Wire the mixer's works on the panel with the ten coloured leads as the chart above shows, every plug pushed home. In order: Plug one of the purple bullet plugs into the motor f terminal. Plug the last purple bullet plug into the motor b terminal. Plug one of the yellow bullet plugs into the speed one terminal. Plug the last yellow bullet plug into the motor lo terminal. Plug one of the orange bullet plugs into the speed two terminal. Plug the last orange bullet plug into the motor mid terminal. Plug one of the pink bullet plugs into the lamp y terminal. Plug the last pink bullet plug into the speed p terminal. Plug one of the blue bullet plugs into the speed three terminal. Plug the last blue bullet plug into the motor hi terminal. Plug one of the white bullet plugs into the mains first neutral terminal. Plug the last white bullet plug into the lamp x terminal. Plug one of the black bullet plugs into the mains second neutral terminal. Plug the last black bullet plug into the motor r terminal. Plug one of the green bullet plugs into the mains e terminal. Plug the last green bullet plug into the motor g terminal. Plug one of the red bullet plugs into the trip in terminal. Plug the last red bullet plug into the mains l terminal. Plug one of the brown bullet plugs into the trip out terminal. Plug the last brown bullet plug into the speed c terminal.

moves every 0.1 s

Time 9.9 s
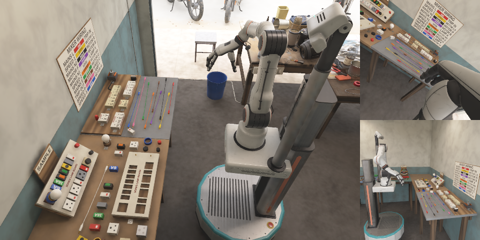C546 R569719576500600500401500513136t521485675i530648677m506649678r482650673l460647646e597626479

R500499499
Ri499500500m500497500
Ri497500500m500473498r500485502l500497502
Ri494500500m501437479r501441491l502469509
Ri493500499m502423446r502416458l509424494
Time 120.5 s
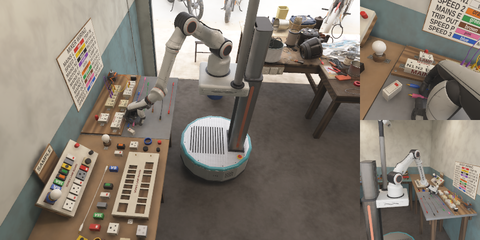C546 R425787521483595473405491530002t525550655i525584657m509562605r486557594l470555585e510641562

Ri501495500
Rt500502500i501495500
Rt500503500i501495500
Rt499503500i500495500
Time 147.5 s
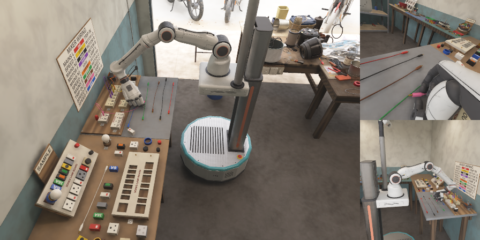C546 R434788574526596513542500409007t525546654i525587656m508561605r486557594l470555584e482669598

hold
Rt499500501
hold
hold
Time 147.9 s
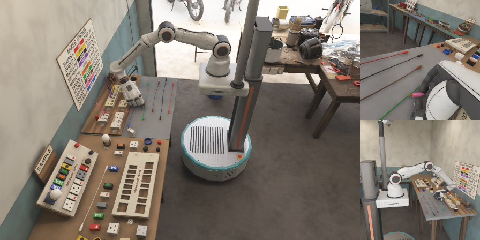C546 R434788574526596513542500409007t525546654i525587656m508561605r486557594l470555584e482669598

Rt499504500i500495500
hold
hold
Rt500503501i501496501
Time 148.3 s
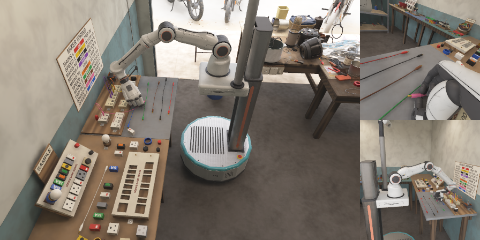C546 R434788574526596513542500409002t525549654i525584656m508561605r486557594l470555584e482669598

Ri501496501
Ri500495500
Rt499503500i500495500
R502501501t499499500i499500500
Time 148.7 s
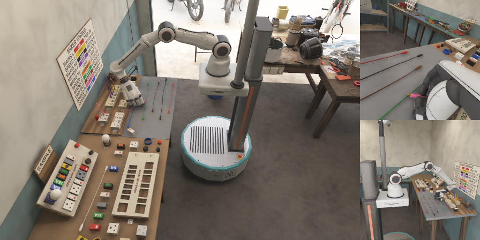C546 R433788574526596513542501409000t525551654i526579657m508561605r486557594l470555584e482669598

Rt499501499i500498499m500501499r500500499
Rt500504498i501495497m500500496r500500496l501501497
Rt500507497i501493496m500500495l501501496
Rm500500495r500500496
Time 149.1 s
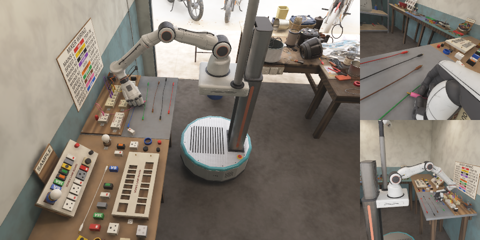C546 R434788574526596513542501409000t525552653i526577655m509561601r486557590l470556581e482669598

R502499500i501494498m500500495r500500496l501501496
R502497500t501507498m500500496r500500496
R501495500m500500496r500501496l501501497
R501492501t501505499i501497499m500500496r500501496l500501497
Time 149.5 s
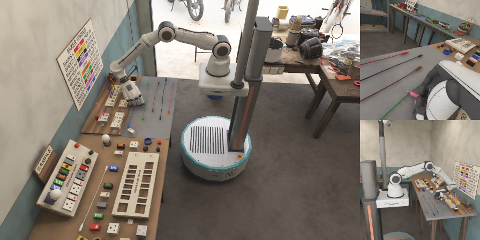C546 R434787574527596513542500409000t525553654i526577656m509562596r486557586l470557578e483668598

R501489501t500502499i500499499m500500496r500501496l500501497
R501487501m500501496l500501497
R501485500m500502498r499502498l500501498
R501484500t500503498i500497499
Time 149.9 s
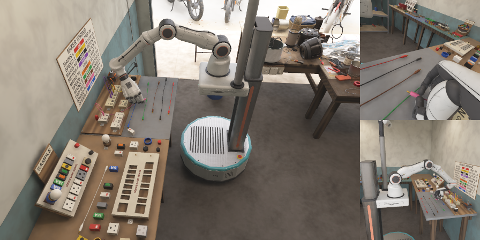C546 R434781574526596513542500409000t524553654i526577656m509563591r486559582l469559574e484665598

R501488501
R501494501
hold
hold
hold
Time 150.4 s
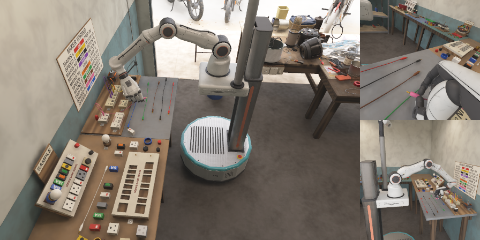C546 R434779574527596513542500409000t524553654i526577656m509563591r486559582l469559574e485663598

hold
R501506500
R501513500
R501516501
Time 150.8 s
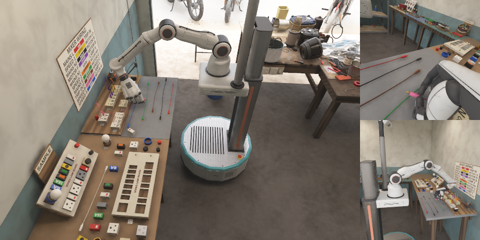C546 R434782573527595513541500409000t524553654i526577656m509563591r486559582l469559574e484665598

R500513501
R501509501t501504499m500500501
R501506500
hold
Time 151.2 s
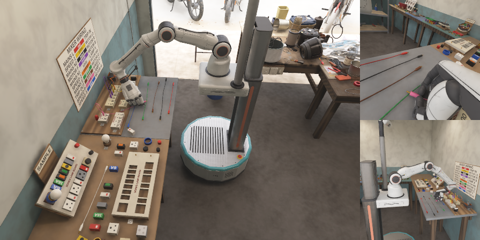C546 R434787573527595513542500409000t524553654i526577656m509563592r486559582l469559574e483669598

hold
R501499501
hold
Rt501502499
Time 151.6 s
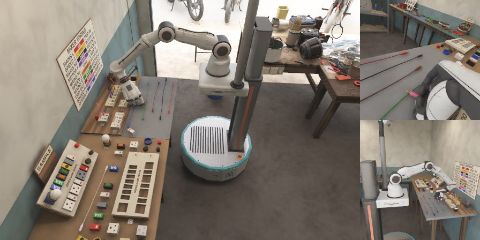C546 R434787574527596513542500409000t525553654i526577656m509563592r486559582l469559574e483669598

Rt500501500i500499500
Rt500499500i500501500
Rt500498500i500502500
Rt500497500i500503500
